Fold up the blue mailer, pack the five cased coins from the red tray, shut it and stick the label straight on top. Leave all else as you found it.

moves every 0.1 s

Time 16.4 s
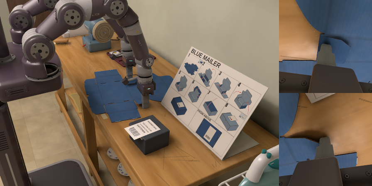C531 R502678517503600492531492405000e471560509 L483678581505598482528481406000e434570581

hold
R499498501
R499497501
R499496501
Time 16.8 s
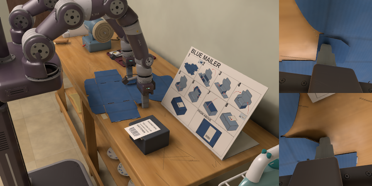C531 R502678517503600492531492405000e471559509 L483678581505598482528481406000e434570581

R499496501
hold
R499498500
hold
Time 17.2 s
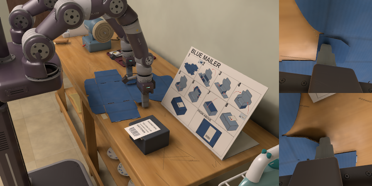C531 R502677518503600492531492405000e471559509 L483678581505598482528481406000e434570581

hold
R501497494
R503495488
R502497490
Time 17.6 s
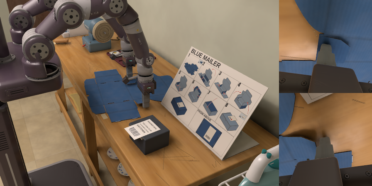C531 R503676515503600492531492405000e471558507 L483678581505598482528481406000e434570581

R500501496
R499504500
R499504501
R499504500
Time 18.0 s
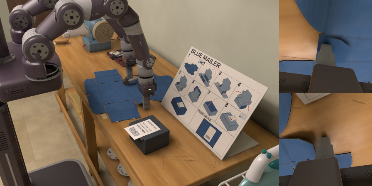C531 R503678514503600492531492405000e472559507 L483678581505598482528481406000e434570581

R499504500
hold
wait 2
R499500501
R499499502
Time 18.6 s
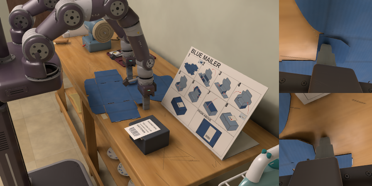C531 R503678514503600492531492405000e472560507 L483678581505598482528481406000e434570581

R498499505
R497499507
R497499508
R497499507
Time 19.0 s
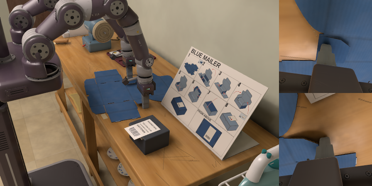C531 R503678517503600492531492405000e472560508 L483678581505598482528481406000e434570581

R497499504
R498499502
hold
hold
R499498501
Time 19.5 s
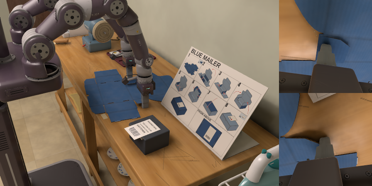C531 R502678518503600492531492405000e471560509 L483678581505598482528481406000e434570581

R499497501
hold
R499498501
R499498500
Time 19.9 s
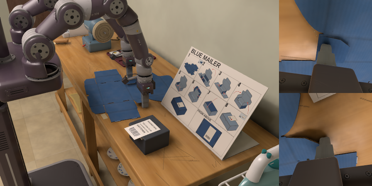C531 R502678518503600492531492405000e471559509 L483678581505598482528481406000e434570581

R499497500
R499497500
R499497500
hold
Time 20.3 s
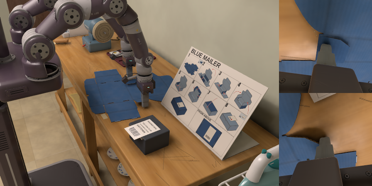C531 R502677518503600492531492405000e471559509 L483678581505598482528481406000e434570581

hold
hold
R501497493
R503495487
R502497490
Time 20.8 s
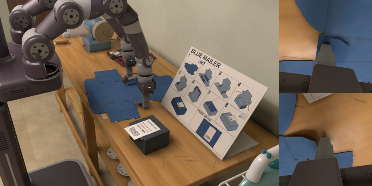C531 R503676516503600492531492405000e471558507 L483678581505598482528481406000e434570581

R501501496
R499504500
R499505501
R499505500
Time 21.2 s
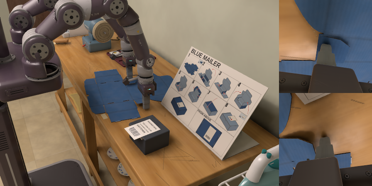C531 R503678514503600492531492405000e472559507 L483678581505598482528481406000e434570581

R499504500
hold
hold
hold
R499500501
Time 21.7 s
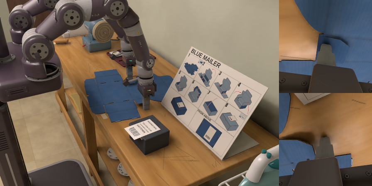C531 R503678514503600492531492405000e472560507 L483678581505598482528481406000e434570581

R499499502
R498499505
R497499508
R496499508
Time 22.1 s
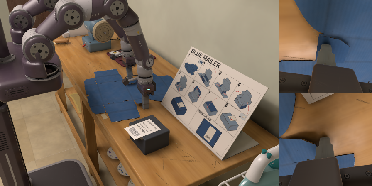C531 R503678517503600492531492405000e472560508 L483678581505598482528481406000e434570581

R496499508
hold
hold
hold
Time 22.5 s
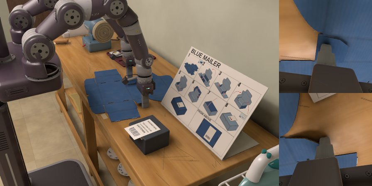C531 R502678518503600492531492405000e471560509 L483678581505598482528481406000e434570581

hold
R499498501
R499497501
hold
R499498500
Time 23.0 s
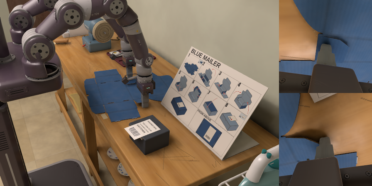C531 R502678518503600492531492405000e471559509 L483678581505598482528481406000e434570581

R499497500
hold
R499497500
hold
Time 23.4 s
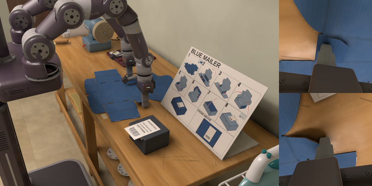C531 R502677518503600492531492405000e471559509 L483678581505598482528481406000e434570581

R499498500
hold
hold
R501497493
R503495487
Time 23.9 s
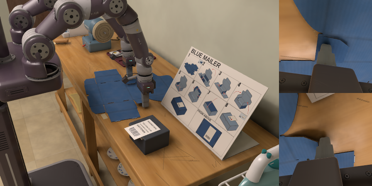C531 R503676516503600492531492405000e471558508 L483678581505598482528481406000e434570581

R503497489
R501501496
R499504500
R499504500
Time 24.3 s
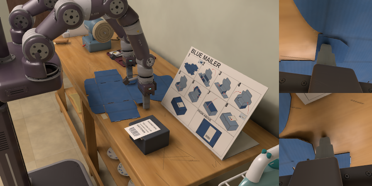C531 R503677514503600492531492405000e472558507 L483678581505598482528481406000e434570581

R499504500
R499504500
hold
R499501500
hold
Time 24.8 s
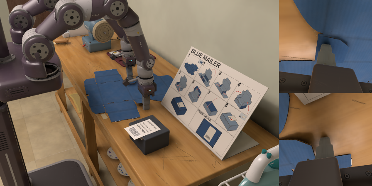C531 R503678514503600492531492405000e472560507 L483678581505598482528481406000e434570581

hold
R499500501
R499499502
R497499505
R496499508
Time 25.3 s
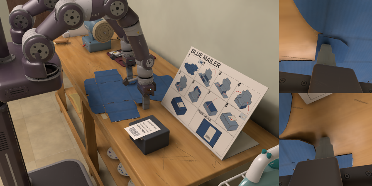C531 R503678516503600492531492405000e472560507 L483678581505598482528481406000e434570581

R496499509
R497499508
R498499505
hold
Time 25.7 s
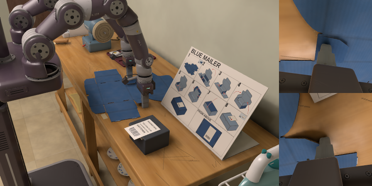C531 R502678518503600492531492405000e471560509 L483678581505598482528481406000e434570581

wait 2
R498498501
R498497501
hold
R499498500
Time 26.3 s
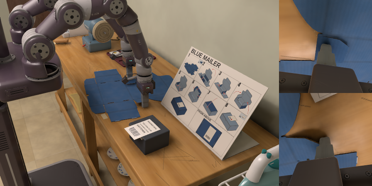C531 R502678518503600492531492405000e471559509 L483678581505598482528481406000e434570581

R499498500
R499497500
R499497500
R499497500
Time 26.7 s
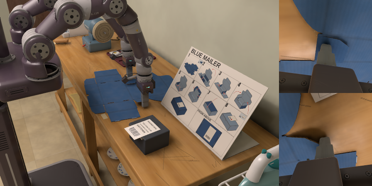C531 R502677518503600492531492405000e471559509 L483678581505598482528481406000e434570581

hold
hold
hold
R497499499506501502500
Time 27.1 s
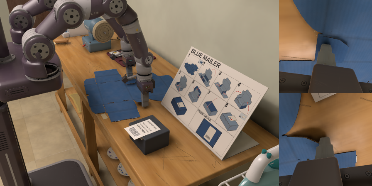C531 R502677518502600493531493405000e471558509 L483678581505598482528481406000e434570581

R495499498511502504500 L499501500
R495498497514502504500
R496498497515502504500
R497499499515502505500
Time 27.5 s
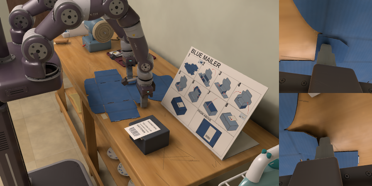C531 R500676517496599514528514405000e473557501 L483678581505598482528481406000e434570582

R498500501515501505500
R499500501516500505500
R499500502515500504500
R498500504510500502500
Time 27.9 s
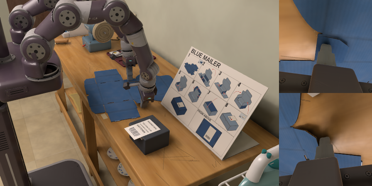C531 R500677518490594533526534410000e475561493 L483678581505598482528481406000e434570582

R497499506
R497496506502500500500
R497493505502500501500
R495487510502500501500
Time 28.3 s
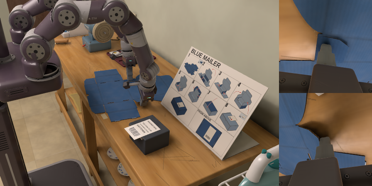C531 R500675520489592538525539412000e475561492 L483678581505598482528481406000e434570582

R494481516502500501500
R492480522501500500500
R492483525499500500500
R492489524498500500500
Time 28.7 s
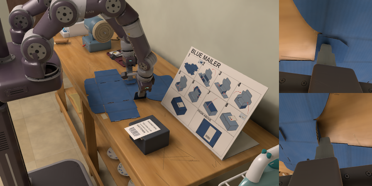C531 R497668528489592538526539412000e471555497 L483678581505598482528481406000e434570582

R493494523498500499500
R493499523498500499500
R493504522498500499500
R494509520498500499500
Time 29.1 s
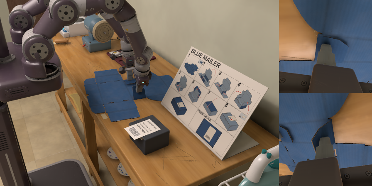C531 R495667538490593535526536410000e468554505 L483678581505598482528481406000e434570582

R494512517498500499500
R496514513496500499500
R496514509494500499500
R498512505491500497500
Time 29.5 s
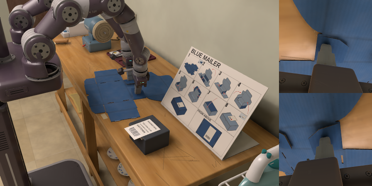C531 R493673543491595529526530408000e468558511 L483678581505598482528481406000e434570582

R499509502490500496500
R499505501493500497500
hold
hold
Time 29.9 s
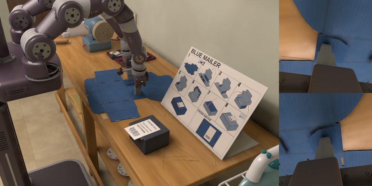C531 R493676544495598519527519406000e467559516 L483678581505598482528481406000e434570582

hold
R499501500 L499502499
R499503500 L499502500
L501502503500498500500
R499502500 L503502508500497500500
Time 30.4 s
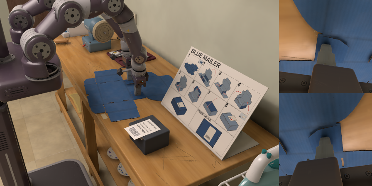C531 R493677544495598519527519406000e468559516 L483678582505598482528481406000e434570582

L506502515500495500500
L507502519500493499500
L508502520501493499500
L508500520501492499500
